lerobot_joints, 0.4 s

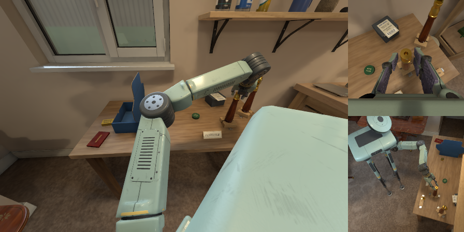R joints 43 107 77 78 109 77 -50, 330 -725 987, 19 -66 -72, -96 -28 0, 39. Torso joints 528. Base. Camera 213 -65 1272, 53 -60 -61, -75 -66 0
{"j1.pos": 43.3, "j2.pos": 106.9, "j3.pos": 77.1, "j4.pos": 77.6, "j5.pos": 109.2, "j6.pos": 77.2, "j7.pos": -49.9, "grip.pos": 32, "t1.pos": 528.3, "forward.pos": 0.0, "left.pos": 0.0, "turn_left.pos": 0.0}

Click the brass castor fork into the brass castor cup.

{"j1.pos": 42.6, "j2.pos": 109.0, "j3.pos": 76.5, "j4.pos": 82.8, "j5.pos": 108.9, "j6.pos": 80.9, "j7.pos": -56.5, "grip.pos": 38, "t1.pos": 528.2, "forward.pos": 0.0, "left.pos": 0.0, "turn_left.pos": 0.0}
